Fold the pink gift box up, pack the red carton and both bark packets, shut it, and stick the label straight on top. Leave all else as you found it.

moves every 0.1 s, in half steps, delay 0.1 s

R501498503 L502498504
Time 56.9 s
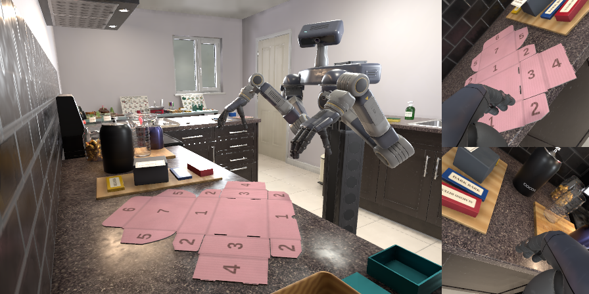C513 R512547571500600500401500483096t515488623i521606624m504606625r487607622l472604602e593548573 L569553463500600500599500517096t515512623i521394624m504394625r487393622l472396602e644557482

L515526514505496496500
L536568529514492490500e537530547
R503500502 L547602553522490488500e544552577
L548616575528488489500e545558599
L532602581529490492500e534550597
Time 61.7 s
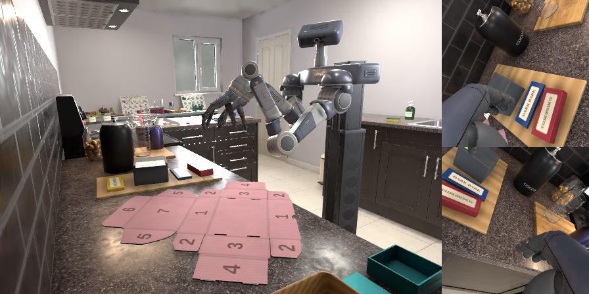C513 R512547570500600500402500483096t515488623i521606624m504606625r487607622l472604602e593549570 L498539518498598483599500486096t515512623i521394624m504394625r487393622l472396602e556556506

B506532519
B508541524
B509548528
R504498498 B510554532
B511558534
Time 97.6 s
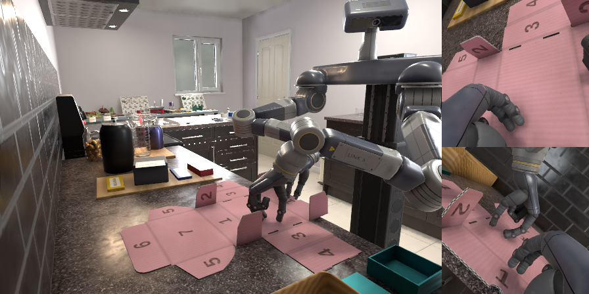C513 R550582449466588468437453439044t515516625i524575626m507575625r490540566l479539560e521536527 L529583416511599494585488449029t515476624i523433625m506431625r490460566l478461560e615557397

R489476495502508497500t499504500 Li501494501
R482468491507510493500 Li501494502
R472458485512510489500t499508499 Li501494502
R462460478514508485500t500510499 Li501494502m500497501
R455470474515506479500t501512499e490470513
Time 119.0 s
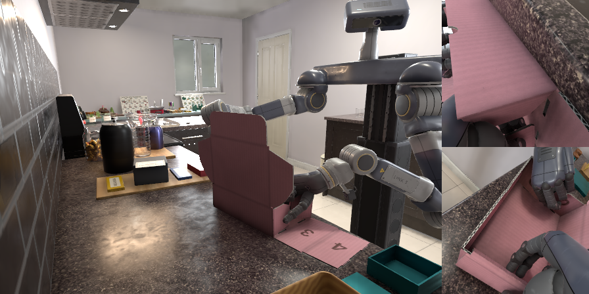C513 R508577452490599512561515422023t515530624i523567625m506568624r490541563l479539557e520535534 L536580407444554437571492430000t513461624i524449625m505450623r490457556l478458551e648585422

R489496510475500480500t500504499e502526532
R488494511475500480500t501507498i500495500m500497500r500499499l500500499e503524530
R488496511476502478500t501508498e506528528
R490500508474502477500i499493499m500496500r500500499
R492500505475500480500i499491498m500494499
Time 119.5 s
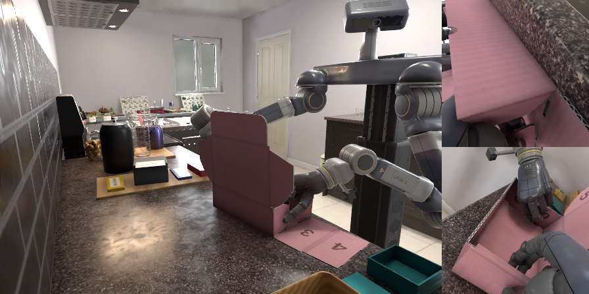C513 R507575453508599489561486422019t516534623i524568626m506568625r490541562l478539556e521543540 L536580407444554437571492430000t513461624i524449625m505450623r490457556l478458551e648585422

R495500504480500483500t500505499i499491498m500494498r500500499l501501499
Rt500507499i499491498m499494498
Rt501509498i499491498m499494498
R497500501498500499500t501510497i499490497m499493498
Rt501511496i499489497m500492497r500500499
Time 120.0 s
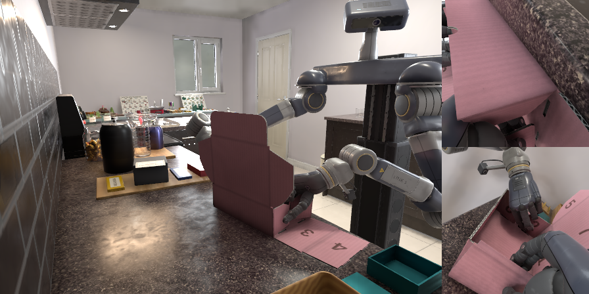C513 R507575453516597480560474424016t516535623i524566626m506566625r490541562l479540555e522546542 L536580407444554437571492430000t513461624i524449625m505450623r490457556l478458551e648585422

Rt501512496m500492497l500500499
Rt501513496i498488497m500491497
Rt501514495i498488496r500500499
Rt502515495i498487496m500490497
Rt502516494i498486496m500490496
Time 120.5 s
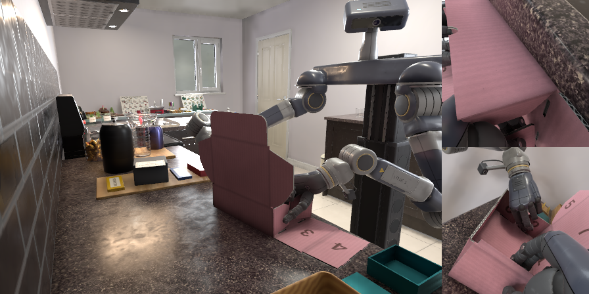C513 R507575453516597479560474424014t516536623i524564626m506565625r490541560l479540554e523546542 L536580407444554437571492430000t513461624i524449625m505450623r490457556l478458551e648585422

R498500499503500502500t502517494m499489496r499501499l500500499
R500500496514500511500t502518493i498486495m499489495
R501500494523500519500
R503502492528500522500t502520492i498485495m500489495r500500499l500501499
R501502494528500522500t503521491
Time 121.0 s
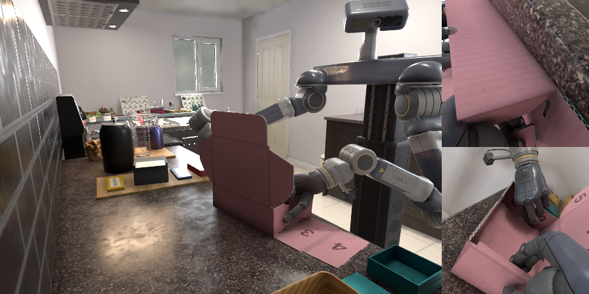C513 R507575453504600494562493422012t516536623i524562625m506563624r490542559l478540553e521541539 L536580407444554437571492430000t513461624i524449625m505450623r490457556l478458551e648585422

R501506494525500520500t503523490i497486495m499490496e490462478
R501508494523500517500
R503512495521500515500t503526489i497485495m499490496r500501499
R500516496518500513500t503527488m500490496
R500518496t504528487r500501499l501500499
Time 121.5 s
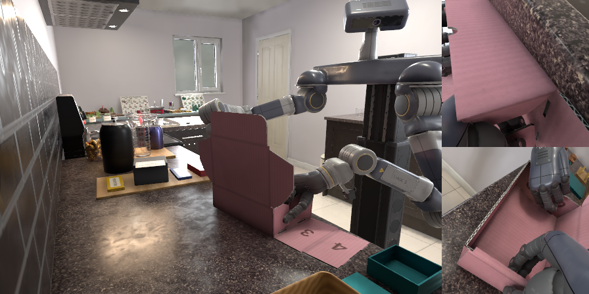C513 R507576453488598515561519423006t515537623i522558624m506558623r490542558l478541553e519533533 L536580407444554436571492431000t513461624i524449625m505450623r490457556l478458551e648585422

R499518497500500500500t504529486i499487495m499491497r500500499
R498512499487500490500
R496506500478500482500t504530485i498487494r500500499
R496502500476500478500i497486494m500491496
R497498501476500478500t505530484i497485493m500489494r500501499l500501499
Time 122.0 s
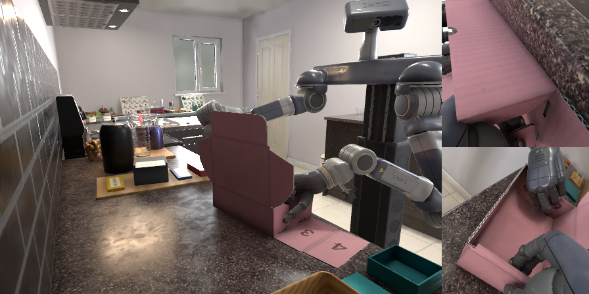C513 R507576453497600503562504421004t516540622i523558624m506559624r490542557l479541552e520538537 L535580407444554436571492431000t513461624i524449625m505450623r490457556l478458551e648585422

R498498499473498479500
R498496499473498479500
R498496499475500480500e508524517
R498496499480502483500
R499496497487502490500
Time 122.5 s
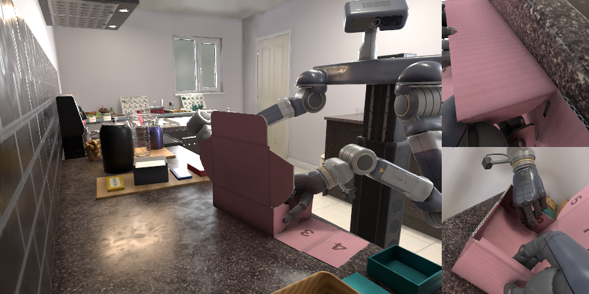C513 R506575453514597482561477424004t516540622i524558624m506559624r490544557l478542551e522545542 L535580407444554437571492430000t513461624i524449625m505450623r490457556l478458551e648584422

R500498496
hold
R500498496499500497500
hold
Rt504528485i496483492m499488493r500499498
R500500496t503524488i497485493m499489494
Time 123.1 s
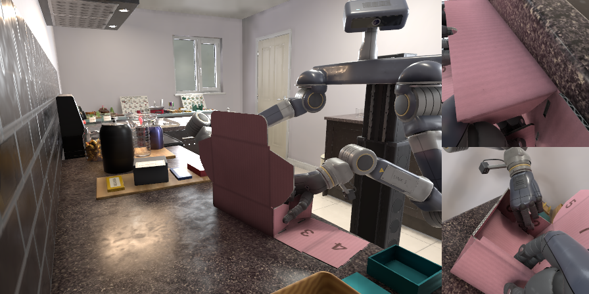C513 R506575453515597480561475424004t516540622i524558625m506559624r490544557l478542551e522546542 L535580407444554437571492430000t513461624i524449625m505450623r490457556l478458551e648584422

R503508495t502519492i498488495m500492496
R501516494t502516494i499489496m500494497
R500524496t501514495i499491496m500495497
R500532496t501512496i499492497m500496498
R500540496i499493498
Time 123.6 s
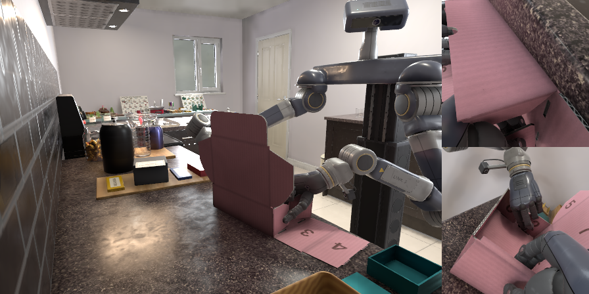C513 R506576453515596478561474425005t516539622i524558624m506559624r490544556l478542551e523547542 L536580407444554436572492431000t513461624i524449625m505450623r490457556l478458551e648584422

R502546497t501511496i499494498
R502550497
R502554497t500510497i499495498m500497498
hold
Rt500510497
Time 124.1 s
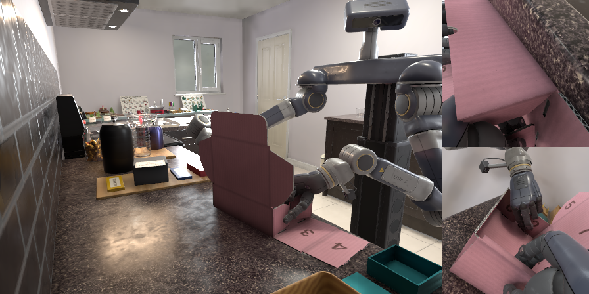C513 R506576453514596476561473425005t516538622i524557624m507558624r490544557l478542551e523547542 L536580407444554436572492431000t513461624i524449625m505450623r490457556l478458551e648584422

hold
Rm499498499
hold
hold
R500552496t500508498i499497499
Rt500506499m500499500r500499499
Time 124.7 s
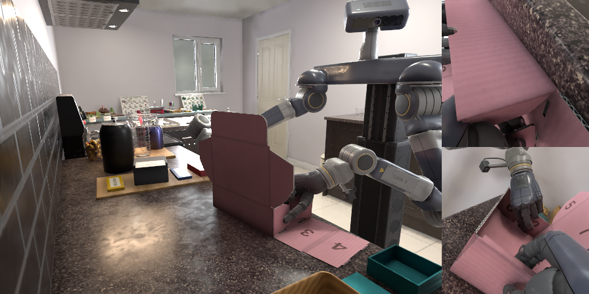C513 R507576453513596476561473425005t516538622i524557624m506558623r490544557l478542551e523548542 L536580407445554436572492431000t513461624i524449625m505450623r490457556l478458551e648584422

Rt500505499i499499499m500501500
Rt500504499
R501552498t500504499
Rt500503499i500500501m500501500
Rt499503500m500501501r500499500
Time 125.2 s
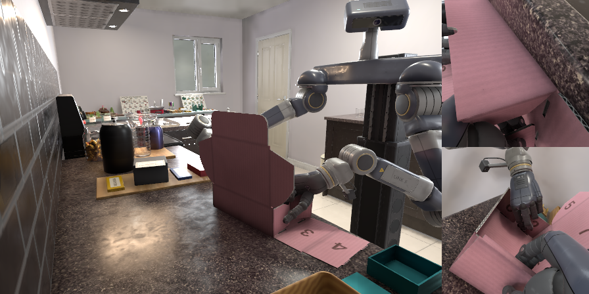C513 R507576453513596475561472426008t516536623i523558624m506559623r490544556l478542551e523548543 L536580407445554436572492431000t513461624i524449625m505450623r490457556l478458551e648584422

Rr500498501l500499501
hold
Rt500503499l500499502
R500550500t500507498i500499499m500499499r500499502 Lt505471487i496514494m500511495
R500540500t501518493i499493497m500493497 L493526493t502490497i498505498m500504498
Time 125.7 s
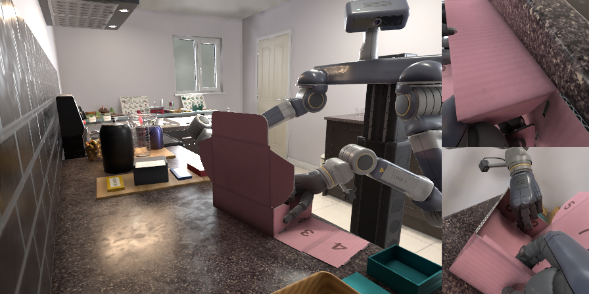C513 R507576453513596475561472426009t516535624i523558625m506560624r490543557l478541552e523548543 L536580407445554436572492431000t513461624i524449625m505450623r490457556l478458551e648584422

R501532498t503530486i498487494m500488494l501500501 L493522493t500501500i499499500m500499500
R502526497t504533483i498485493m499487493r500499500l501500500 L494518491t500501499i498497500m502497500
R502520497t504533483i498484493m499487493r500500499l501501499 L494514491t500502499i500496500m500496500
R502520497512500496500 Lt500503500i500495500m500496501
R503520495514500500500l500501499 L500508496499502502500t501511500i500485500m501486502r500502503l500501504
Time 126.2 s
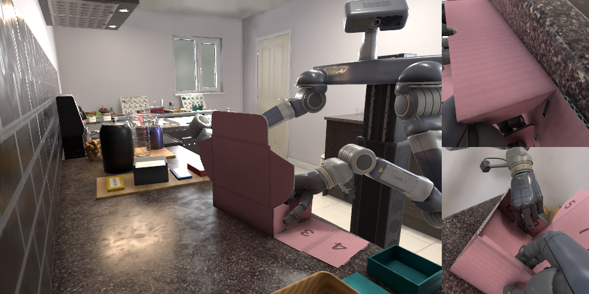C513 R507576453514596477561473425004t516537623i524556624m505557623r490544557l478541552e523548543 L535580406445554437571491430003t513465624i524446625m505447623r490457556l478458551e647584421

R503520495515502502500l500500499 L511480497511506493500t503521500i500484500m501479502r500503504l500501503
R503520495515502502500t504534482 L517448499523508486500t503531498i500480500m501474501r500502506l501502506
R504520498512500500500 L522428502529510480500t502526499i499477500m501476501l500501502
R503520499 L525426501532508480500t500512500l500500502
L530438493534488483500t499501501r500500502l500500502
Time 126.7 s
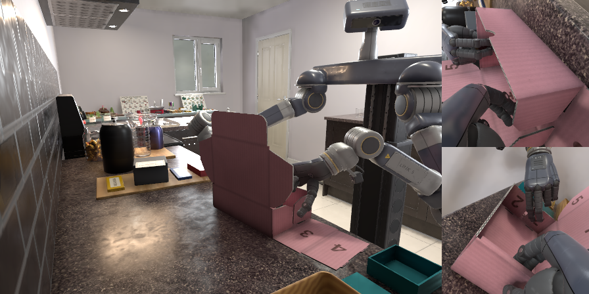C513 R507576452509598483561481423004t516537623i524556624m506557623r490543555l478542551e522546542 L538571407448568449567495426058t516494623i524422626m506419625r490460562l478460556e643576407

L537456483532462487500r500500502
L539476475527446491500i500499500m500499500r500500502
L537490471522440495500r500500502l501500502e502500497
Re499496494 L533496469519438496500r500500502e499500497
L533496469519438496500e492498497
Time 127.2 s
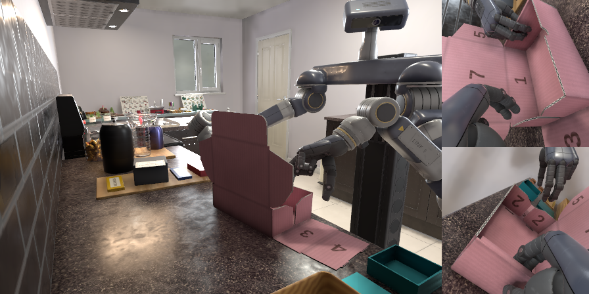C513 R507576452509598483561481423004t516537623i524556624m506557623r490543555l478542551e522545542 L550561401474586457591506458069t514495624i524412626m506412625r490460565l479460559e640569400

L533494469519438496500l500501501e488494497
L535496467519436496500e485492493
L536496468519436496500
L536496468519438496500
L535496467519438496500
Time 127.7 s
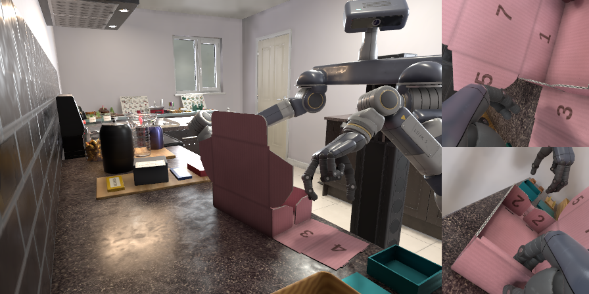C513 R507576452509598483561481423004t516537623i524556624m506557623r490543555l478542551e522545542 L561559393502594467598505518069t514495624i524412626m506412625r490460566l479461560e636567399

L536496466520438494500
L536500466520438494500e486480484
L536510466518440494500e518462467
L533534469515452495500e547468470
L530560471511464497500e552500497
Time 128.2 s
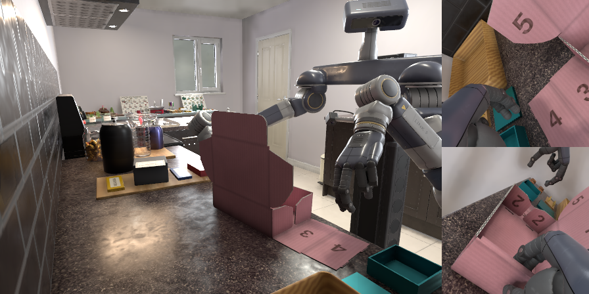C513 R507576452509598483561481423004t516538623i524556624m506557623r490543555l478542551e522545542 L571561385519598490573493568069t514495624i524412626m506412625r490460566l479461560e638561393

L519578481506480499500e545532523
L509578489
L502548497
L500516500
L500502500
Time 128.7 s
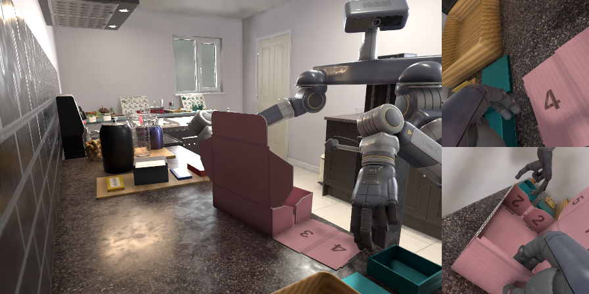C513 R507576452509598483561481423004t516537623i524556624m506557623r490543555l478542551e522545542 L575577381521598497564489576069t514495624i524412626m506412625r490460566l479461560e646567398

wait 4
L498502499
hold
hold
hold
L500518500
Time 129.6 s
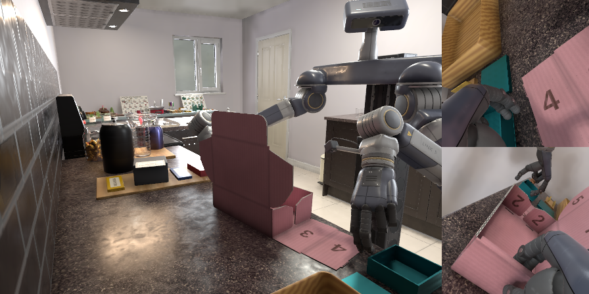C513 R507576452509598483561481423004t516537623i524556624m506557623r490543555l478542551e522545542 L575577381521598497564489576069t514495624i524412626m506412625r490460566l479461560e646567399

L500534500500502500500
L499534502
L498524503
L491514511
L487512518503500499500i501499500
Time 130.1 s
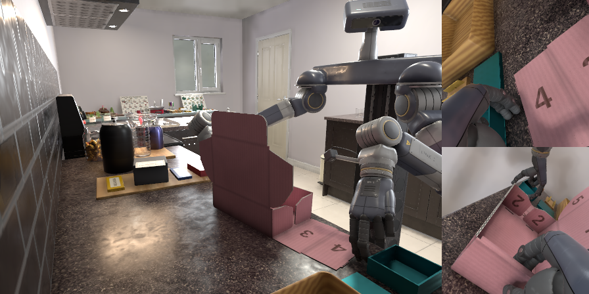C513 R507576452509598483561481423004t516538623i524556624m506557623r490543555l478542551e522545542 L574583381520598496565490575069t514495624i523412625m506412625r490460566l479461560e648571402

R503520499 L490502513513502506500
L498492503521502511500
L501482498525506516500i503500500e513500501
L501472498526514519500e515496498
L498466503527520521500i504500500e513498498
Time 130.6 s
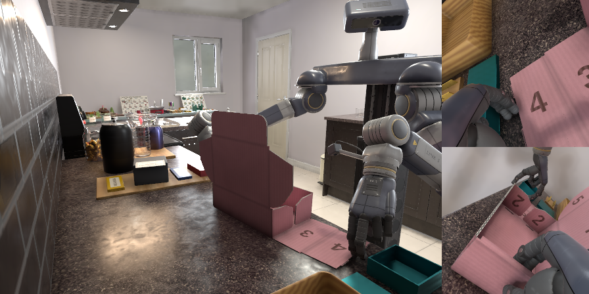C513 R507576452509598484561482423004t516537623i524556624m506557623r490543555l478542551e522545542 L573580383510599509567486573069t514495624i522411625m506412625r490460566l479461560e649571403

L492466509526522523500i504501500
L486468515525524525500
L483474520525526525500i505501501
L481486523523528524500
L482498524521528523500i506500501
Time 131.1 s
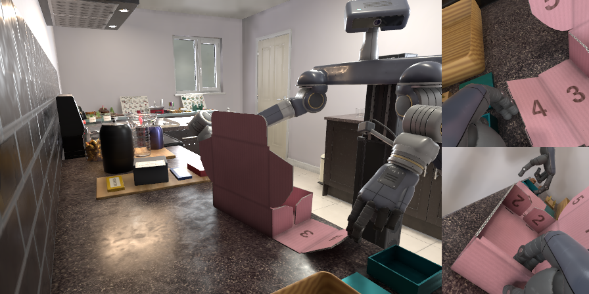C513 R507576452509598484561482423004t516537623i524556624m506556623r490543555l478542551e522545542 L572572383494596528580488559069t514495624i520412625m506412625r490460566l479461560e650572403

L482504524517530522500
L481506523515532521500i507498501
L481504523512534519500i506499501
L480498521507534519500
L479488518503532518500i502502500
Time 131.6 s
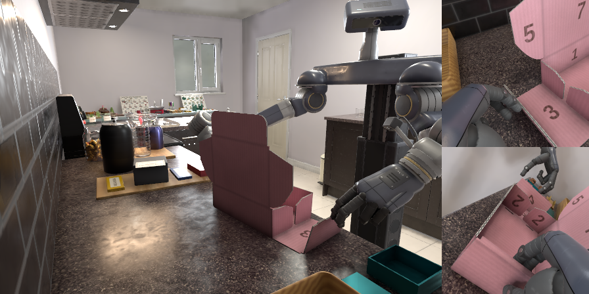C513 R507576452509598484561481423004t516537623i524556624m506557623r490543555l478542551e522545542 L567569388481588543594504534070t514495624i528409626m506412625r490460566l479461560e649575407

L478478520499532521500i499502500
L476478520495530520500i497500499
L473482521493530519500i495500500
L472484523493530519500i497500500e487490487
L472488523493530519500i497501500m501498500
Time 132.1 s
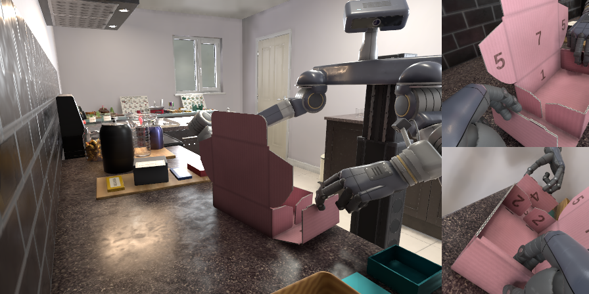C513 R507576452509598484561481423004t516537623i524556624m506557623r490543555l478542551e522545542 L561564393478586547597522505068t514495624i526411626m505413625r490460566l479461560e645573405

L471492520490528520500m501497500
L472496518490528520500i499500500
L472500518492528521500m501496500
L472504518494526525500
L472506518494524525500
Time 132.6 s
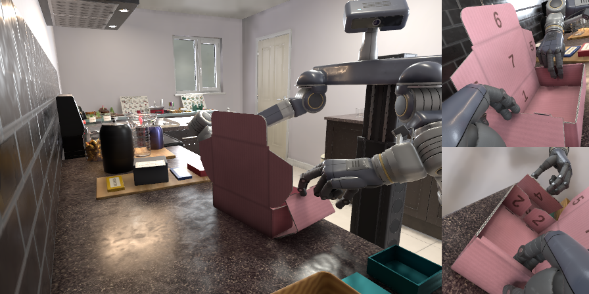C513 R507576452509598484561481423004t516537623i524556624m506556623r490543555l478542551e522545542 L554562398475585546590538480068t514495624i524411626m506413625r490460566l479461560e641572403

L472508518494524525500m500497501
L472510518493524526500
L472512518493524526500
L471512517492524524500
L471512520491526522500
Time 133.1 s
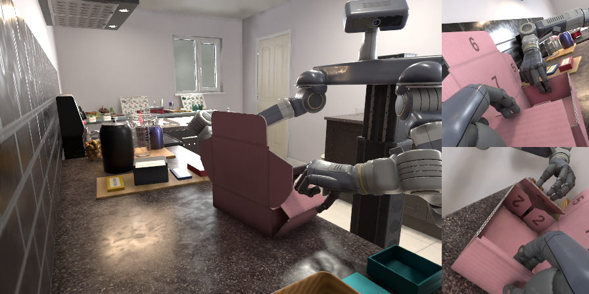C513 R507576452509598484561481423004t516537623i524556624m506557623r490543555l478542551e522545542 L545564403464580548569557456070t514495624i524411626m507410626r490460566l479461560e633573405

L475516529489526521500
L478520538488526516500m499500500
L483518534482518503500t501495500i500501500m500502499
L488512523478508491500t501491500i500503500m500504499r500500498l500499498e492484486
L494508510485502490500r500500497l501500497
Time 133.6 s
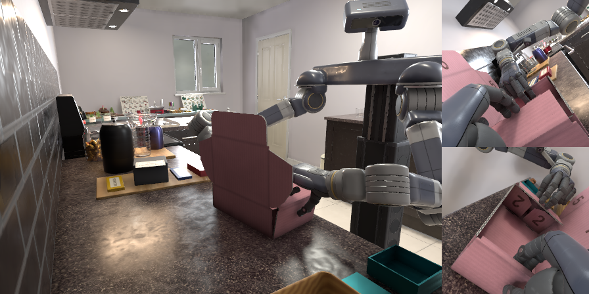C513 R507576452509598484561481423004t516537623i524556624m506557623r490543555l478542551e522545542 L539568411465582545551557436071t515495624i523411626m506409625r490460566l479461560e628570403

Lt501491500i500504500m500506500
Lt501493500i500504500r500500497l501500497
Li500504500m500504500r500500497
Lt501493500i500504500m500504500
L499500502t501495500i500502500m500503500r500499498l500499498
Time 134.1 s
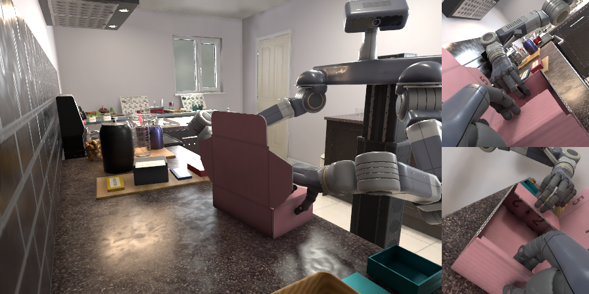C513 R507576452509598484561481423004t516537623i524556624m506556623r490543555l478542551e522545542 L539569412468585541552553433062t515491624i524414626m506413625r490460562l479461556e628570403

L499502502t501493500i500502500m500503500l500499499
L503506499507500504500t501492500r500499500l500499500
L505510496513500510500t501491500i500503500m500503500r500500501l500500502
L506512494514500511500r500500502
L506512494514500511500t501495500
